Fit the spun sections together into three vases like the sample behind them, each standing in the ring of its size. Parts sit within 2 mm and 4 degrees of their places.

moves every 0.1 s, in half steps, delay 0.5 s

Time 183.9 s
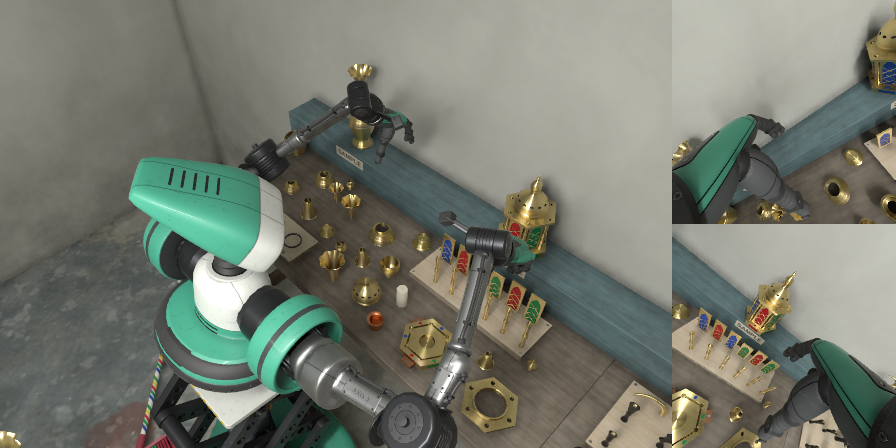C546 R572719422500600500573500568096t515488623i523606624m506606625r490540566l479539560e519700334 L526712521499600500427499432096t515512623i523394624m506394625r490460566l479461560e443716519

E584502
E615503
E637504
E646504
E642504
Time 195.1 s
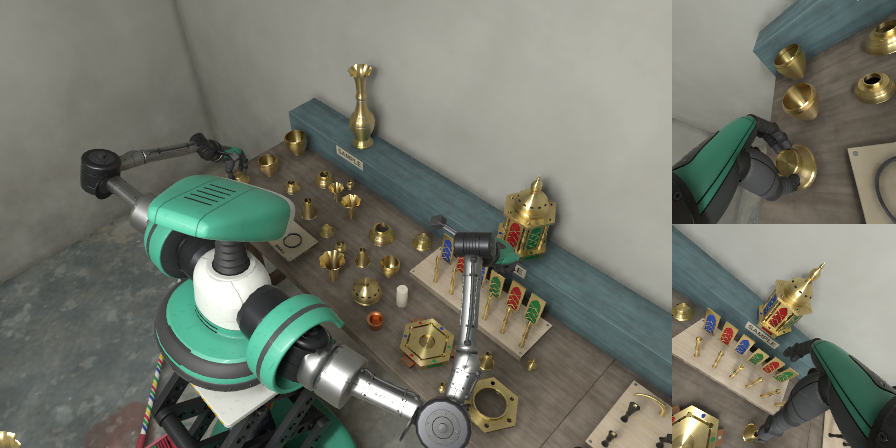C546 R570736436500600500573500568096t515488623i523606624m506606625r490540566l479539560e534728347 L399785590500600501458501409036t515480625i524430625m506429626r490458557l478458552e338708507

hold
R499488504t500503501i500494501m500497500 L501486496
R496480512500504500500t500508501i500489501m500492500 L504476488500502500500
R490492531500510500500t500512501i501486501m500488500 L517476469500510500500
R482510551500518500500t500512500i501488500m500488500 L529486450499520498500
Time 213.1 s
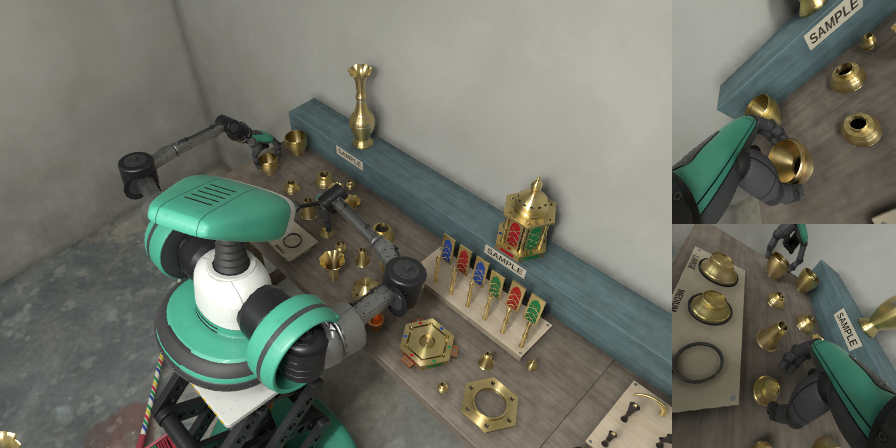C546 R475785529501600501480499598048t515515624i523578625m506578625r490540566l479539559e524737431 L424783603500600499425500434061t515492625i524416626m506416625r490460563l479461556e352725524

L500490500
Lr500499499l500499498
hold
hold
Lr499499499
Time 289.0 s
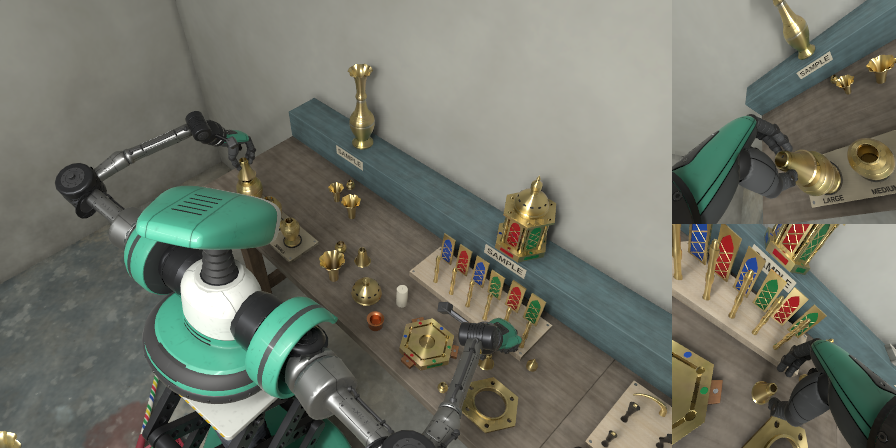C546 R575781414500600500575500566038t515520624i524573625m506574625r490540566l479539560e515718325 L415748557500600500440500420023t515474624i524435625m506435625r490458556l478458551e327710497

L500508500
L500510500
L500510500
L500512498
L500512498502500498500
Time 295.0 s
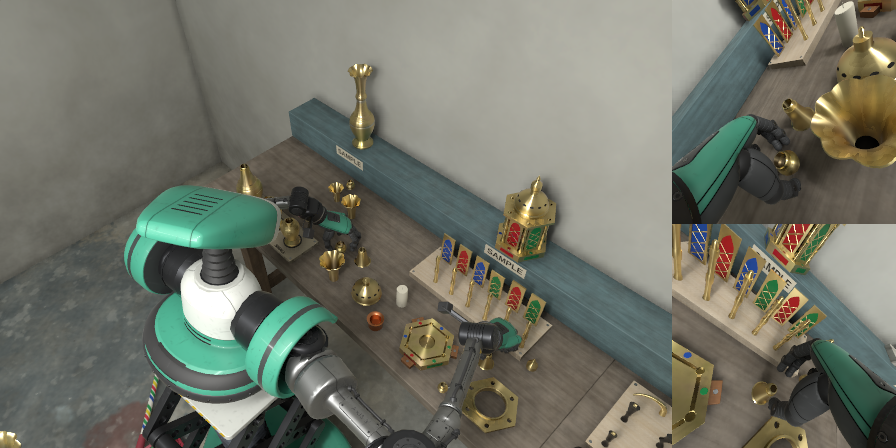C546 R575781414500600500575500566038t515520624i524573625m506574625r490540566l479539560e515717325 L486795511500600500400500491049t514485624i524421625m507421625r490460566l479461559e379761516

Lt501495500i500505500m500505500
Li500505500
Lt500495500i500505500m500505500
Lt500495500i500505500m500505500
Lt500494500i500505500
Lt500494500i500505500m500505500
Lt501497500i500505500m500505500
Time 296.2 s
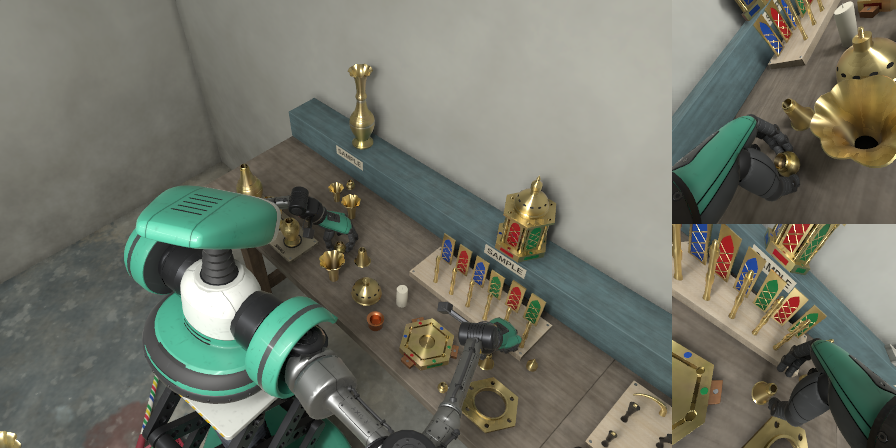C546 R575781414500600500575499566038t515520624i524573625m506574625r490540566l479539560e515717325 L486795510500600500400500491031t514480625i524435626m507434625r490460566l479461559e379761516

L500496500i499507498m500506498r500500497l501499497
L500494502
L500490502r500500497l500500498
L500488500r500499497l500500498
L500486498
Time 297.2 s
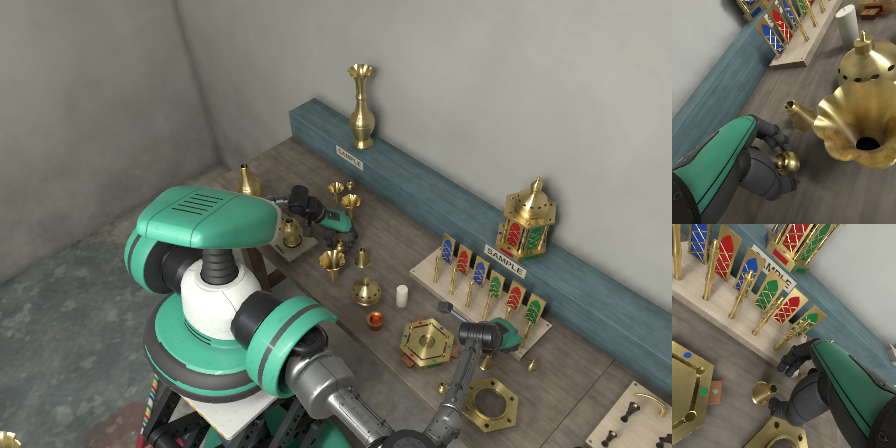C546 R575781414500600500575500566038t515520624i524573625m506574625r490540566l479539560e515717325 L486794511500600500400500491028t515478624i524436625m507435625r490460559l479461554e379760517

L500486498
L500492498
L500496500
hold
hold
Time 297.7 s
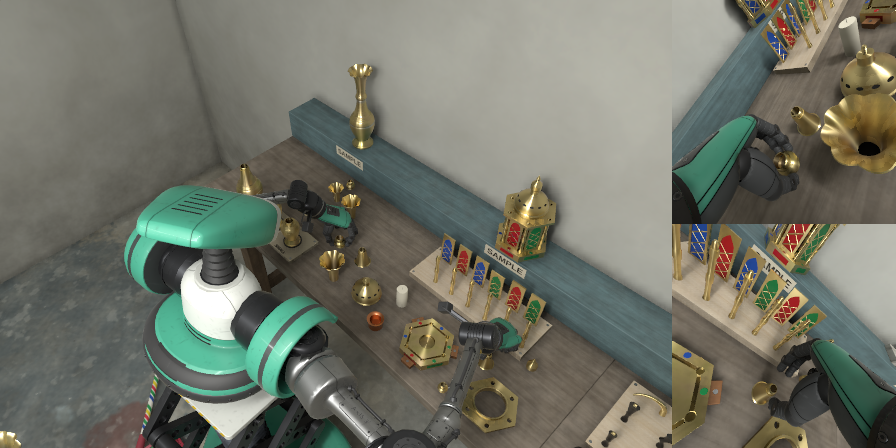C546 R575781414500600500575500566038t515520624i524573625m506574625r490540566l479539560e515717325 L486788511500600500400500491028t515478624i524436625m507435625r490458557l478460551e380759518

L498480500
L493462504
L484450510500496500500
L471450519500488500500
L450450532500478502500e459468509
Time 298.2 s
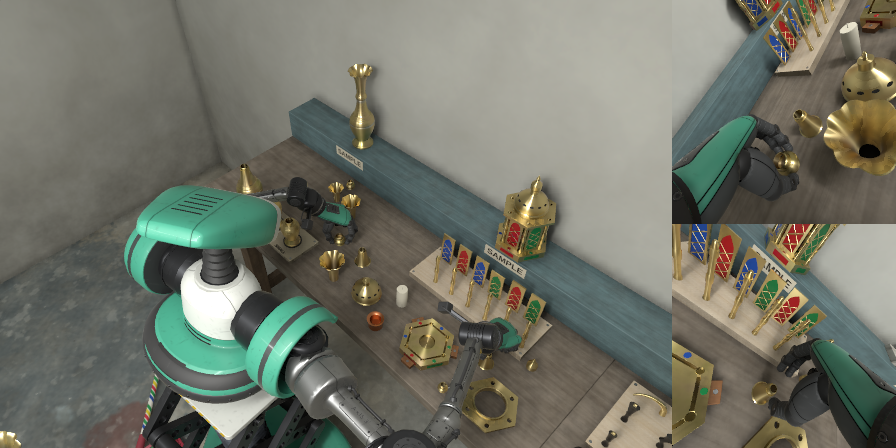C546 R575781414500600500575500566038t515520624i524573625m506574625r490540566l479539560e515717325 L486787511500600500400500491028t515478624i524436625m507435625r490457556l478459551e380758518

L430452544500470502500e438462506
L417452551500464502500
L412454555500462502500
L412454555500464502500
L414454554498464502500
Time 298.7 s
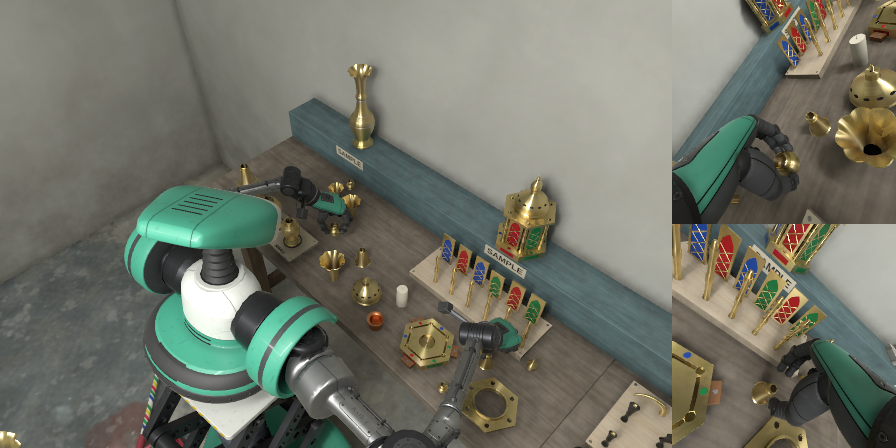C546 R575781414500600500575500566038t515520624i524573625m506574625r490540566l479539560e515717325 L482776514500600500401500485028t515478624i524436625m507435625r490457556l478459551e379755520

L414454554498464502500
L414454556500464502500
L412454555500464502500
L412454555500464502500
L412454555500464502500
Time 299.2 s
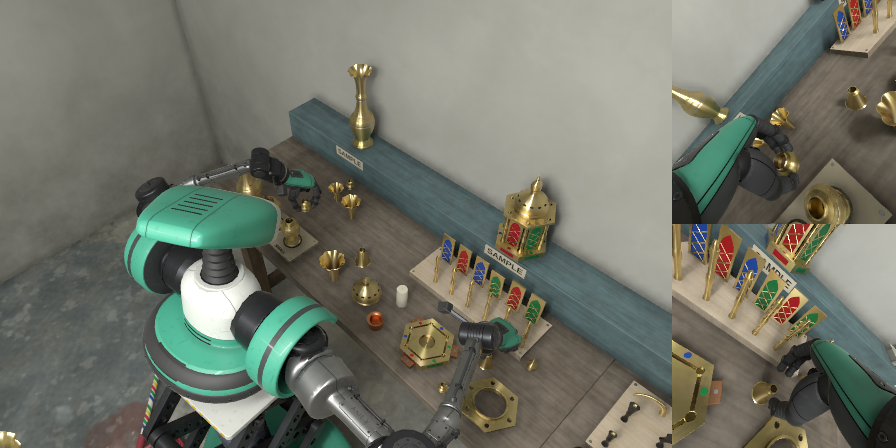C546 R575781414500600500575500566038t515520624i524573625m506574625r490540566l479539560e515717325 L460764528499600500411499454028t515478624i524436625m507435625r490457556l478459551e360744519

L414454556500464502500
L416454556500464502500
L419458551500466502500
L437470539500472500500
L457488526500478500500
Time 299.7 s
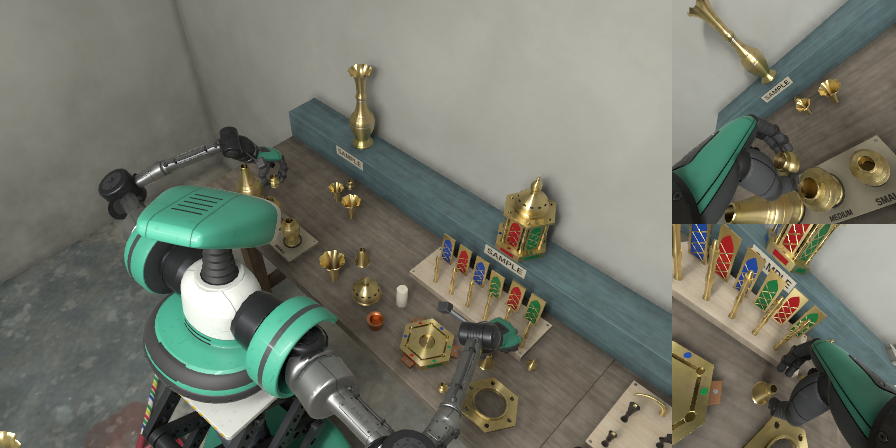C546 R575781414500600500575500566038t515520624i524573625m506574625r490540566l479539560e515717325 L435751545498600500433499425028t515478624i524436625m507435625r490457556l478459551e339727511

L475510516
L486524509500496502500
L495520503
hold
L500500500
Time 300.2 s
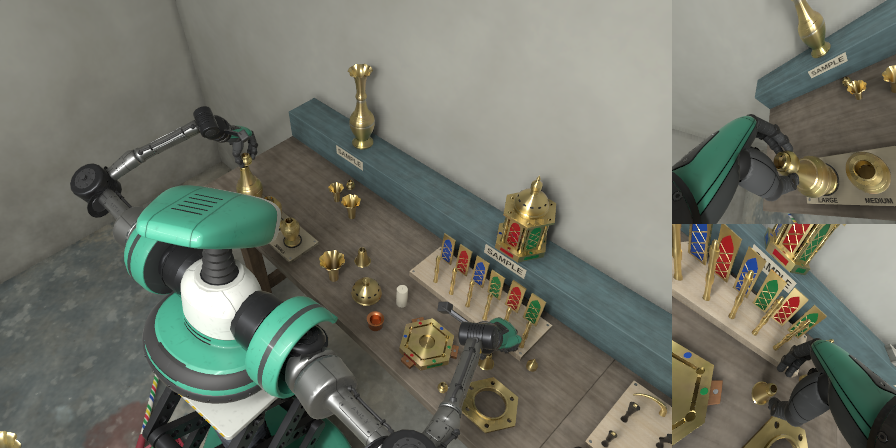C546 R575781414500600500575499566038t515520624i524573625m506574625r490540566l479539560e515717325 L418742556498600499455498411028t515478624i524436625m507435625r490457556l478459551e332717504

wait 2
L500504500e498502498
L500508498502500500500e497502497
L500510498
L500510498
L500512500
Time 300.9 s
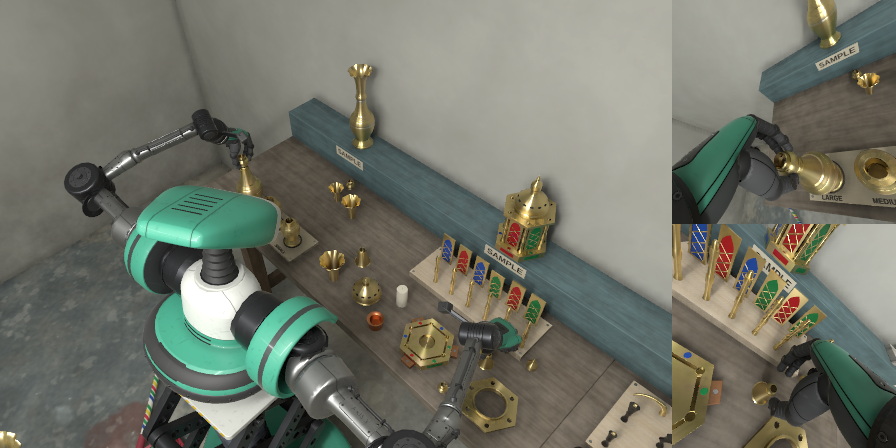C546 R575781414500600500575500566038t515520624i524573625m506574625r490540566l479539560e515717325 L416745558498600499458498409028t515478624i524436625m507435625r490457556l478459551e330714501

L500512500
L500508500
L500504500
hold
hold
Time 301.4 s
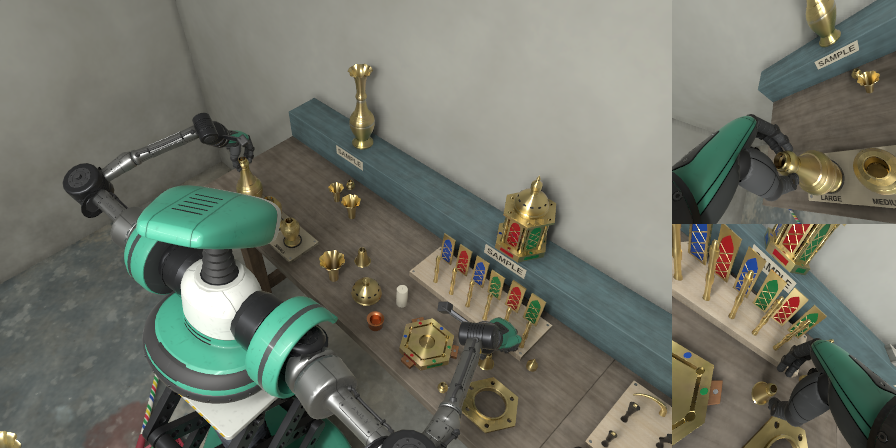C546 R575781414500600500575500566038t515520624i524573625m506574625r490540566l479539560e515717325 L415748558498600500458499409028t515478624i524436625m507435625r490457556l478459551e330714500

L500500500t500492499i499504500m500504499
Lt500499500i500501500m500501500
L500498500t500501500i500499500m500499500
L500496500t500501500i500498500m500498500
L500480500t500502500i500498500m500498500
L500460500t500499500i500501500m500501500
L500442500t500503500i500496500m500497500
L503438497t500504500i500491500m500492500r500501502l500500503
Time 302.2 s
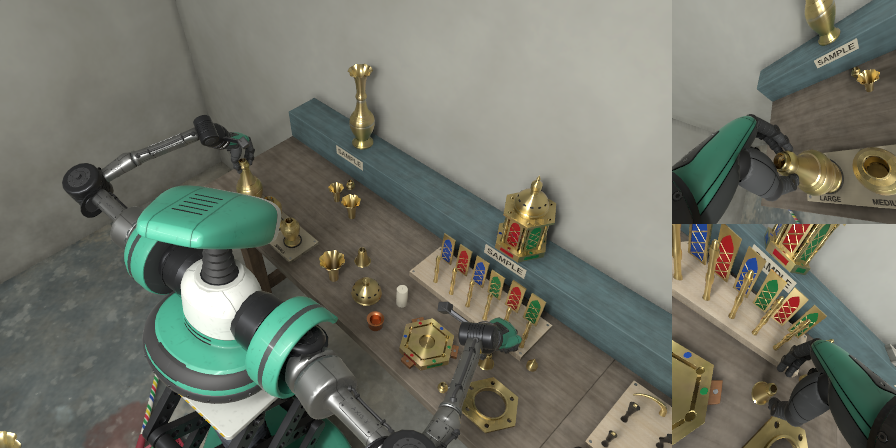C546 R575781414500600500575500566038t515520624i524573625m506574625r490540566l479539560e515717325 L416749558498600500458499409029t515479625i524435626m507435625r490457556l478459551e330713500

L516460488500506500500t500502500m500491500r500502506l500501503
L532490478500512500500r500500505l501502506
L554516465500520500500t501499500r500500503l501501504
L573530453500526500500r500500502l500500503
L584538446500528500500r500500502l500500502
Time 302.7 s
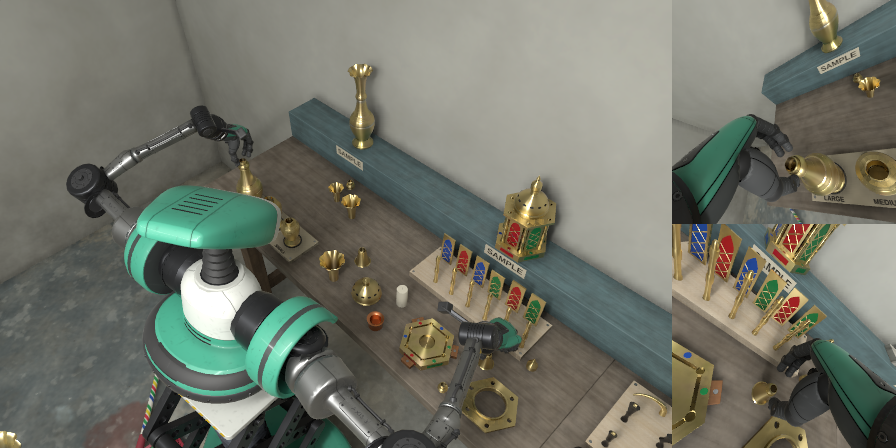C546 R575781414500600500575500566038t515520624i524573625m506574625r490540566l479539560e515717325 L416740558498600500458499409034t514482625i524432626m507432625r490458556l478459551e331715502

L588540445498530498500t500499500r500500502
L588540443498530498500r500500502
L588540443500530498500l501500501
L590540443500530498500
L590538443500530498500r500501501
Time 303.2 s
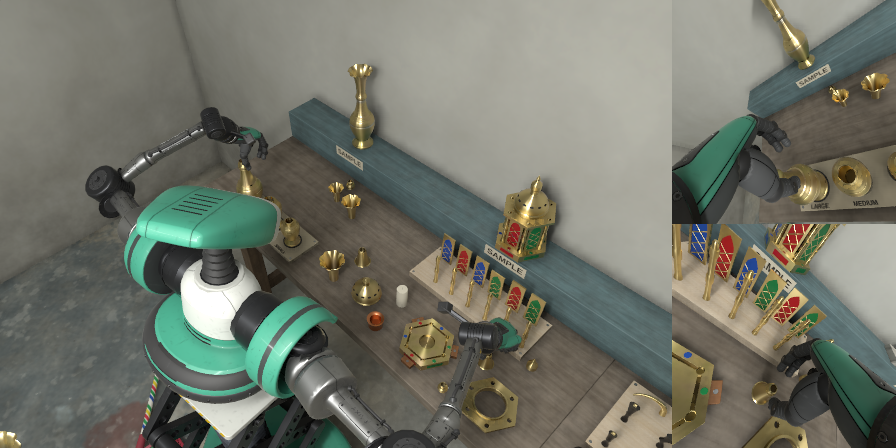C546 R575781414501600500575500566038t515520624i524573625m506574625r490540566l479539560e515717325 L428741549498600500444499417043t515483625i524425626m507424625r490459562l478460557e338723509

L588538443500530500500
L588540443500530500500r500501501
L588540443500530498500e570532511
L588540443500530498500
L587538441500530498500
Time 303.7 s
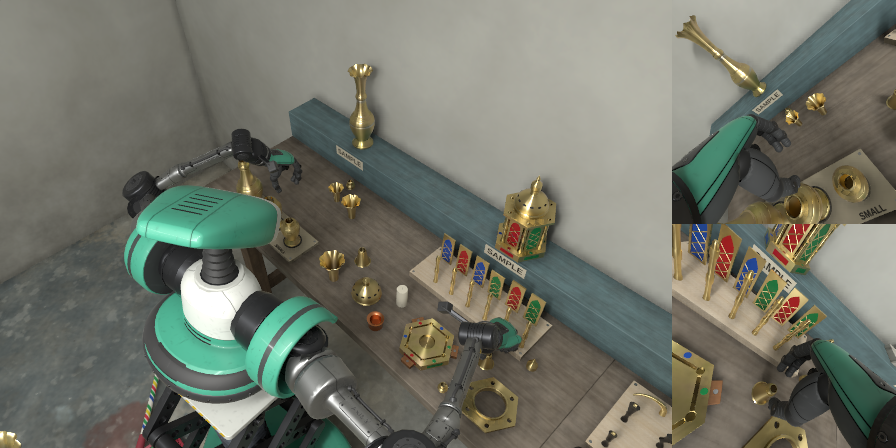C546 R575781414501600500575500566038t515520624i524573625m506574625r490540566l479539560e515717325 L452752533498600500424499435042t515482625i524425626m507424625r490459565l479461559e354738518

L587540441500530498500
L588540443500530498500
L586540446500530498500
L583538449500528498500
L573536453500526498500
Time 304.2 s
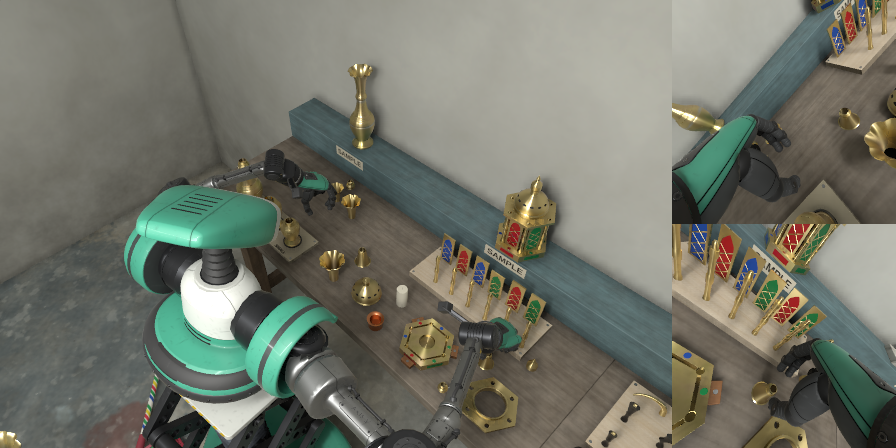C546 R575781414501600500575500566038t515520624i524573625m506574625r490540566l479539560e515717325 L475763518498600500409498459042t515482625i524425626m507424625r490460566l479460559e374748522

L550536468500518498500
L525536484500508498500
L507524496500502498500
L500508500
hold
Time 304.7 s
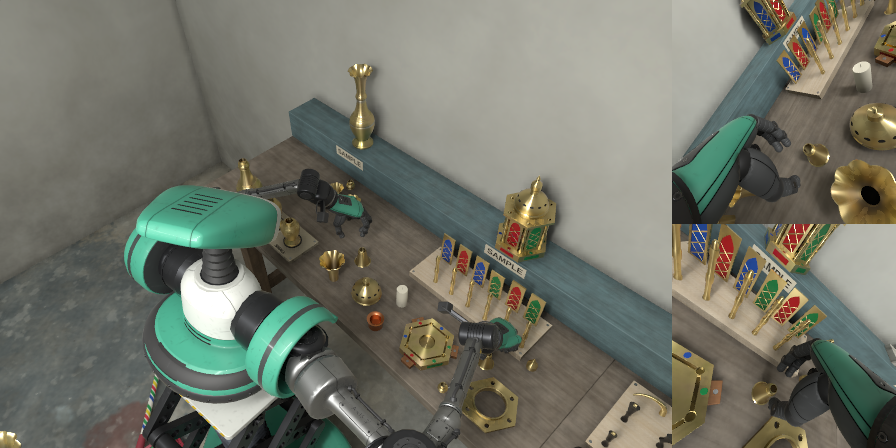C546 R575781414500600500575500566038t515520624i524573625m506574625r490540566l479539560e515717325 L497773503499600500401499485042t515482625i524425626m507424625r490460566l479460559e395755519

hold
L500510500
L500522500
L500532500
L500538500t500497500i500504500m500503500
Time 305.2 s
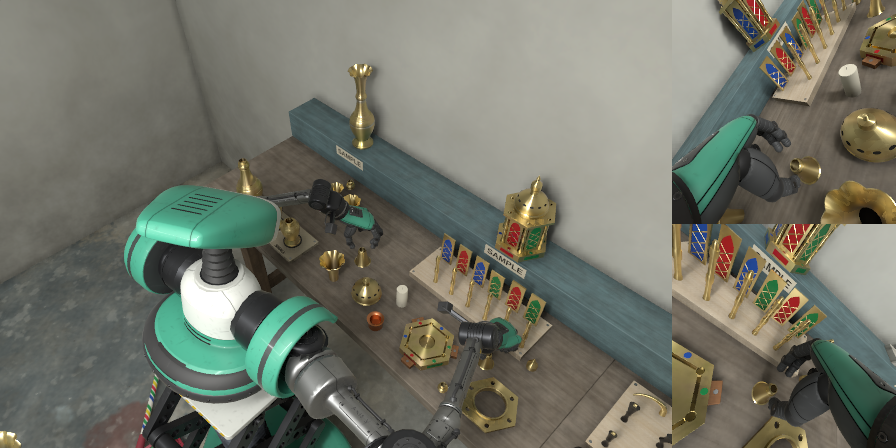C546 R575781414500600500575500566038t515520624i524573625m506574625r490540566l479539560e515717325 L502780499499600500400499491042t515482625i524425626m507424625r490460566l479460559e400758517

L498534500t500494500i500506500m500505500
L498524500i500506500m500505500
L500512500t500495500i500506500m500505500
Lt500495500i500506500m500505500
Lt500495500i500506500m500505500
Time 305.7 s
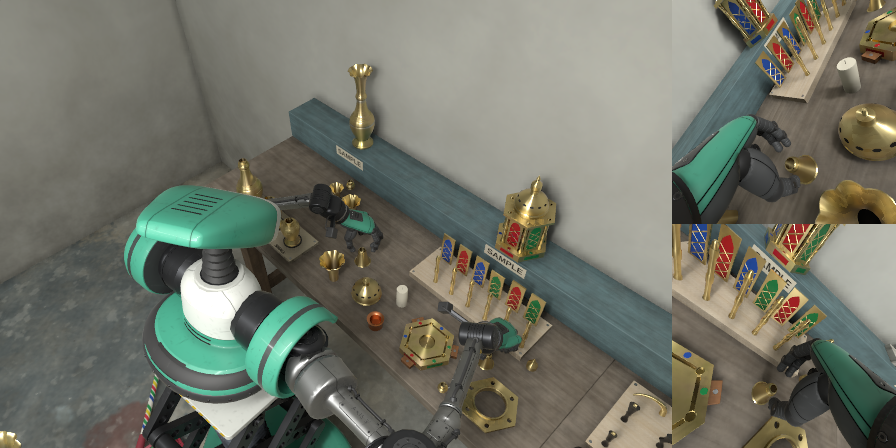C546 R575781414500600500575500566038t515520624i524573625m506574625r490540566l479539560e515717325 L502785499499600500400499491042t515482625i524425626m507424625r490460566l479460559e399759516

Lt500495500i500506500m500505500
Lt500500499i500501500m500505500
Lm500505500
Lt500493499i499505499m500502499
Lt501487497i499507498m499502498r500499498l500500498
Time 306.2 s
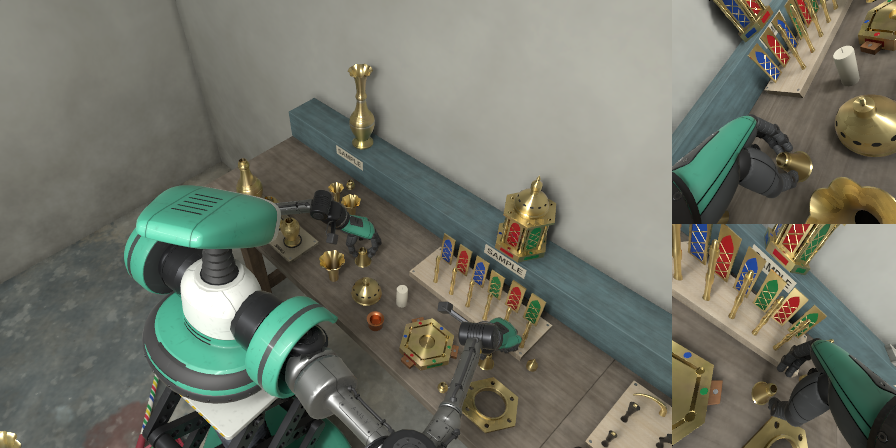C546 R575781414500600500575500566038t515520624i524573625m506574625r490540566l479539560e515717325 L502789499499600500400499491025t515474625i524435626m507433625r490460566l479460559e398761515

Lt501488498i499505499m500501499r500500497
Li499505499m500503499l501500497
Lt501489498i499506498r500500497
Li499507498m500504498r500500497l501499498
L500498500l500500498
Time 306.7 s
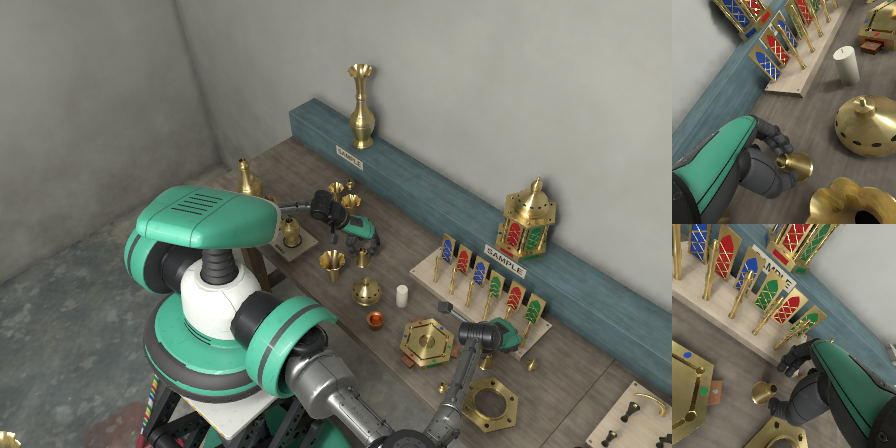C546 R575781414500600500575500566038t515520624i524573625m506574625r490540566l479539560e515717325 L502789499500600500400499491022t515474625i524437626m506436625r490460565l479460559e398761515

L500496500r500500497l500500498
L500492500
L500490500t501489497r500499497l500499498
L500488500
L500486498
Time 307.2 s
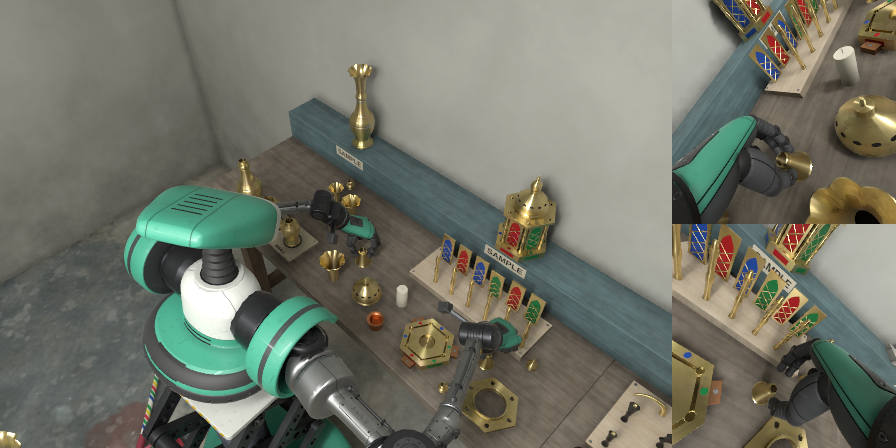C546 R575781414500600500575500566038t515520624i524573625m506574625r490540566l479539560e515717325 L502789499500600500400500491021t515472625i524437626m507436625r490460561l479460555e398761515

L500482498r500499498l500499498
L500480500t501488497i498508498m499505499e502488508
L500478500t502487496m499505498r500499499
L498476500t502486496i498509497m500506498r500498499
L498478500
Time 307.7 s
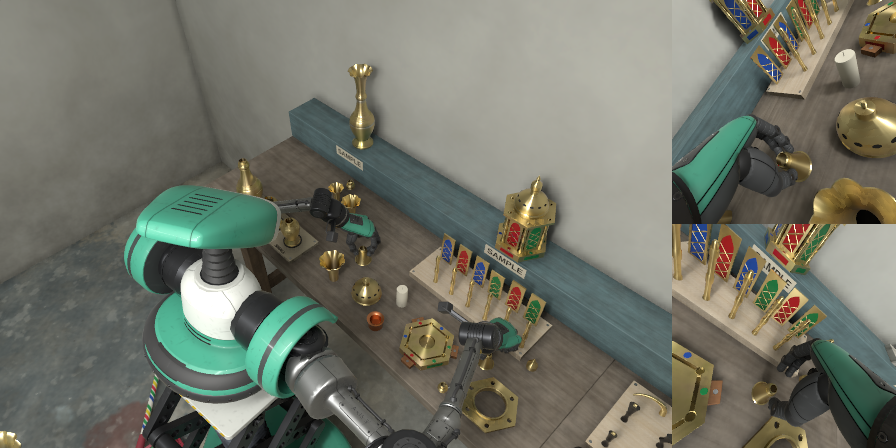C546 R575781414500600500575500566038t515520624i524573625m506574625r490540566l479539560e515717325 L502787499499600500400499491021t515472625i525437626m507436625r490459558l478459552e398761515

L500484500
hold
hold
hold
L498482500
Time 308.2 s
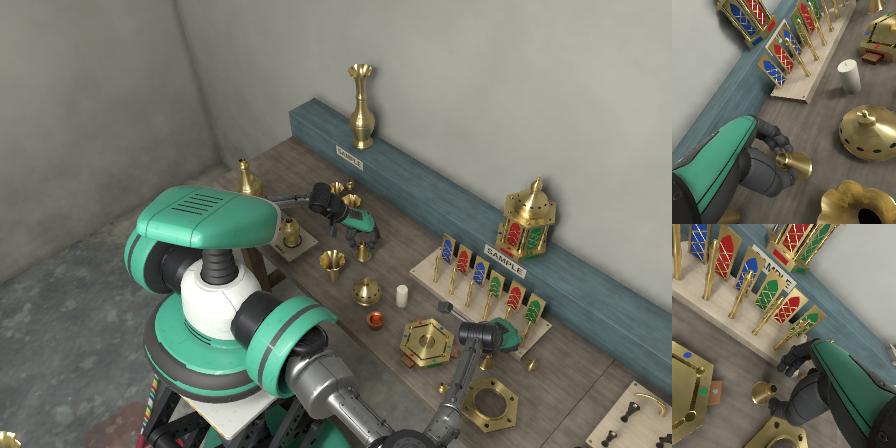C546 R575781414500600500575500566038t515520624i524573625m506574625r490540566l479539560e515717325 L502782499500600500400500491021t515472624i524437626m506436625r490457556l478458551e399758517

L492464502
L474450512500498500500
L454446523500496500500
L432454536500494500500
L417466543500494500500
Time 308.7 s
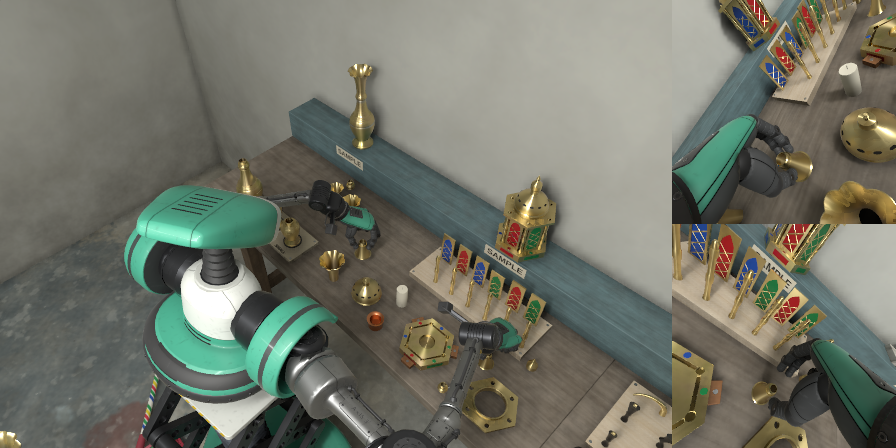C546 R575781414500600500575500566038t515520624i524573625m506574625r490540566l479539560e515717325 L502780499499600500400499491021t515472624i524437626m507436625r490457556l478458551e400758517

L410474547500492500500
L408474547500492500500
L410474547500492502500e405470499
L410474547498492502500e404464493
L410474547498492500500e405460487
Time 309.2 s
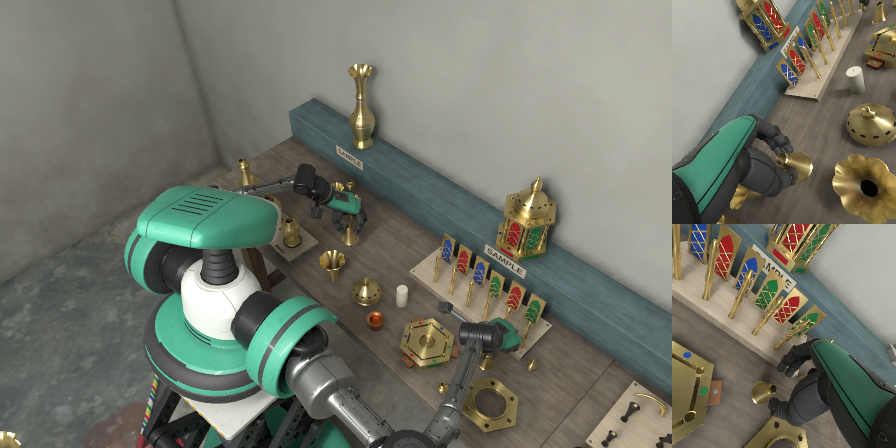C546 R575781414500600500575500566038t515520624i524573625m506574625r490540566l479539560e515717325 L491768505500600500401500488021t515472624i524437626m507436625r490457556l478458551e394754520

L408474545500494500500
L410474547500494502500
L410472547500492502500
L410474547500492500500
L412476544500492500500
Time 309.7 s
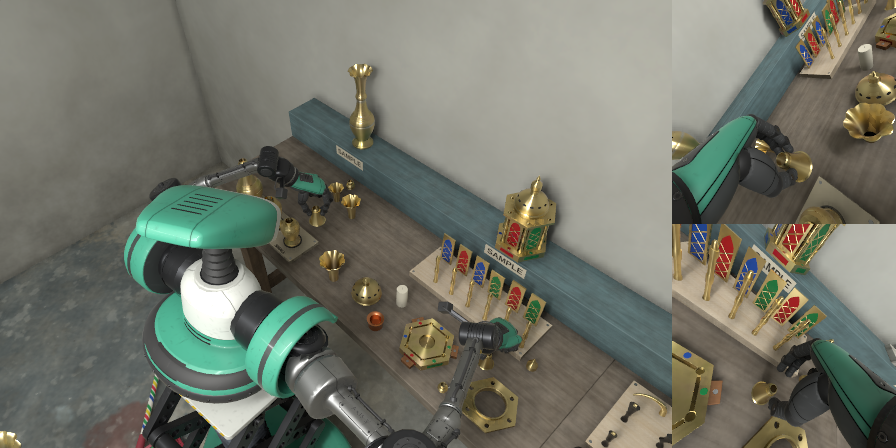C546 R575781414500600500575500566038t515520624i524573625m506574625r490540566l479539560e515717325 L468761518500600500402500480021t515472624i524437626m507436625r490457556l478458551e369747521

L425482539500494500500
L440494532500494502500
L462512521
L481524508
L493520504
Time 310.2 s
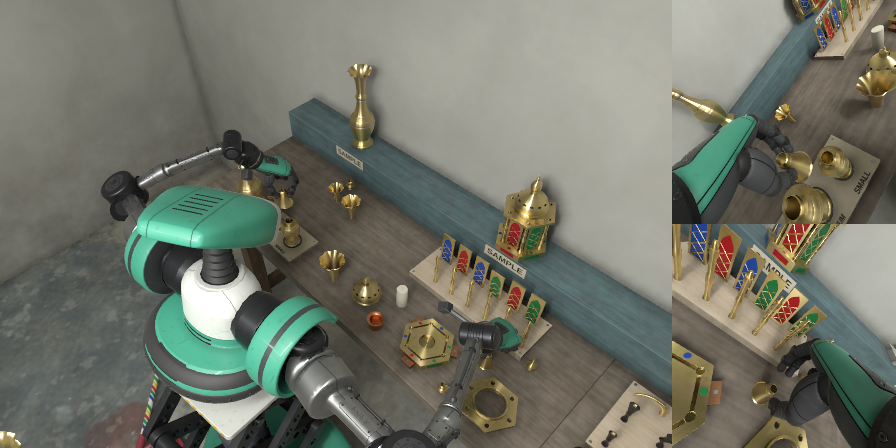C546 R575781414500600500575500566038t515520624i524573625m506574625r490540566l479539560e515718325 L444754531501600500404501474021t515472624i524437626m507436625r490457556l478458551e343732513

hold
Lt501487497
hold
L500500498
L500504498
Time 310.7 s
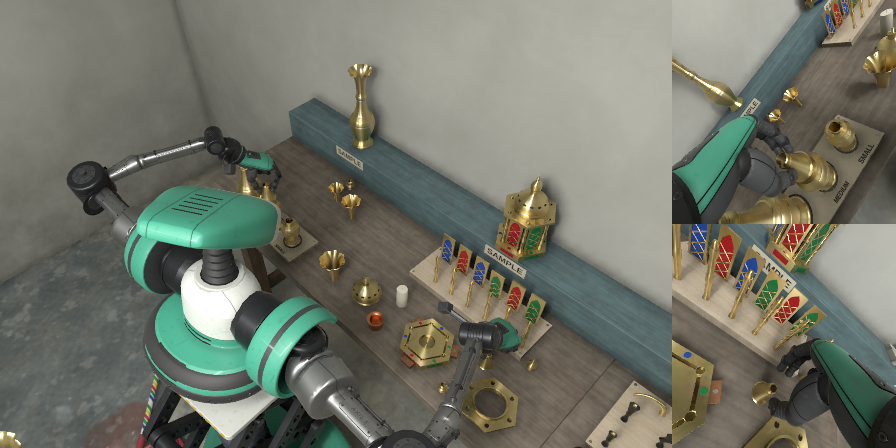C546 R575781414500600500575500566038t515520624i524573625m506574625r490540566l479539560e515718325 L433756537500600500405500470021t515472624i524437626m507436625r490457556l478458551e331714502

L500508500
L500510500
L500512500500500498500
L500512498
L500510498
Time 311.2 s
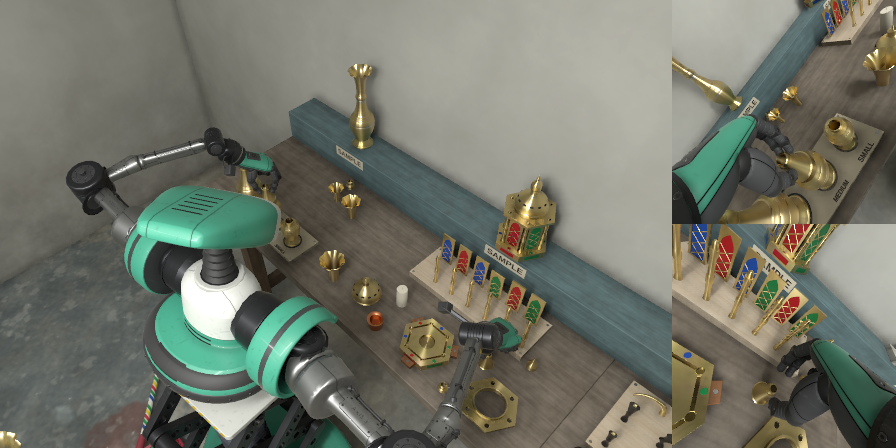C546 R575781414500600500575500566038t515520624i524573625m506574625r490540566l479539560e515718325 L433757537500600501405500470021t515473624i524437626m507436625r490457556l478458551e331713502

L500510500
L500508500
L500498500
hold
hold
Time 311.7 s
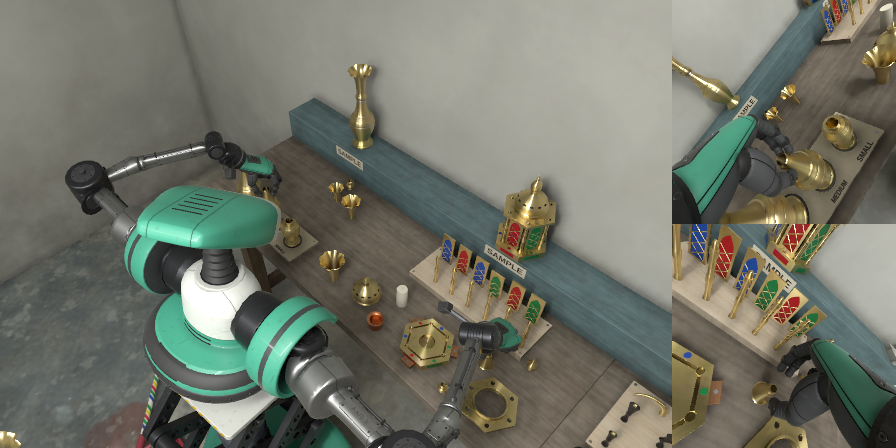C546 R575781414500600500575500566038t515520624i524573625m506574625r490540566l479539560e515718325 L433760537501600500405501470021t515473624i524437626m507436625r490457556l478458551e331712501

hold
hold
hold
Lt501489497i499507498m499504498
Lt500496499i500503499m500502499
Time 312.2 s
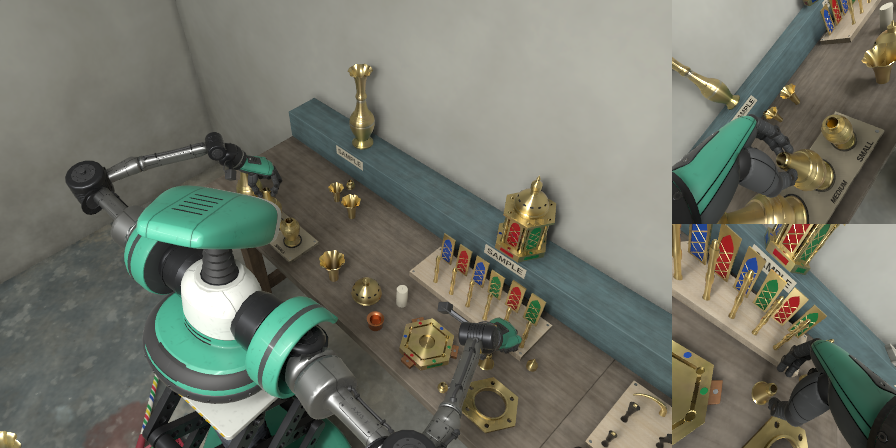C546 R575781414500600500575500566038t515520624i524573625m506574625r490540566l479539560e515718325 L433760537501600500405501470021t515473625i524437626m507436625r490457556l478458551e331713501

Lt500501500i500499500m500499500
L498494500t500501500
L498480500t500502500i499498500m500498500
L500462500t501500500i499500500m500499500
L502448498t500502500i500496500m500497500r500501501l500501501
L505444495t500507500i500491500m500492500r500501502
L514464482500506500500t500512500i500486500m500487500r500502506l500501504
L530490469500512500500t500516500i500483500m500483500r500501504l501501504
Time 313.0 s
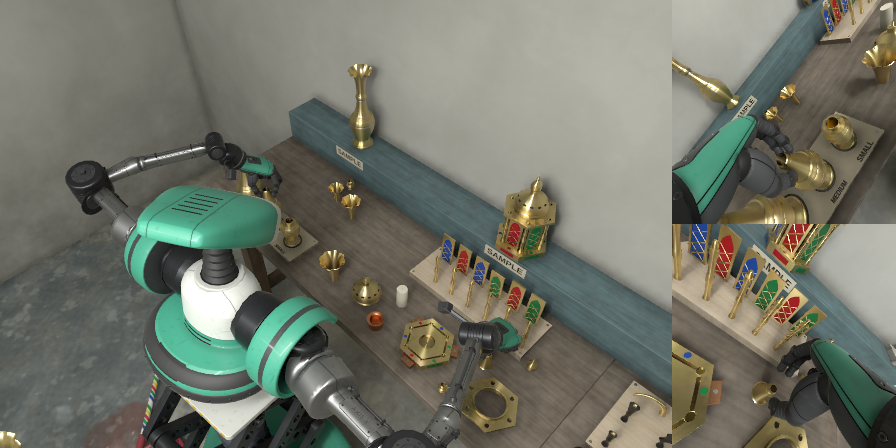C546 R575781414500600500575500566038t515520624i524573625m506574625r490540566l479539560e515718325 L433760537501600500405501470024t515474625i524436626m506435625r490457556l478458551e331712501

L548514450500518500500t500517500i500482500m500482500r500503504l501501506
L563524435500522498500t500518500i500482500m500482500r500501505
L570528427500526498500i500487500m500487500l500501504
L571530425500526498500r500499503l500500502
L571530425500526498500l500500501
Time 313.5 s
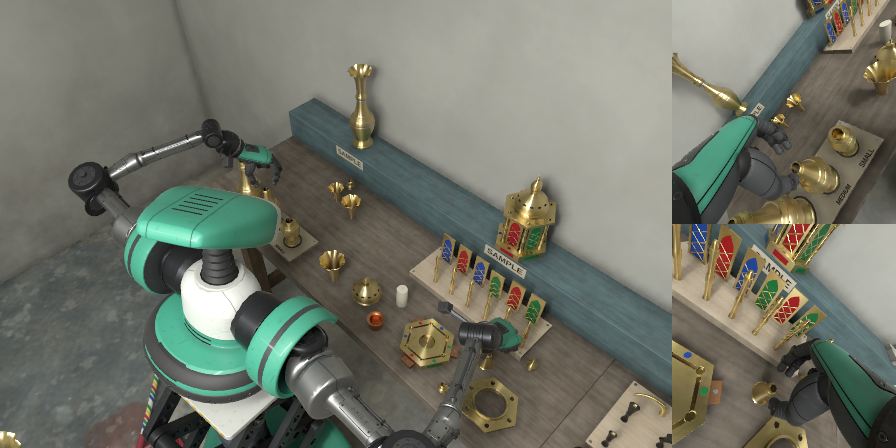C546 R575781414500600500575500566038t515520624i524573625m506574625r490540566l479539560e515717325 L434749536501600500404501472039t515481625i524427626m506427625r490458558l478459552e332716503

L571530425500526498500
L571530425499526496500
L571530425499526496500
L571528425500526498500
L571528425500526498500
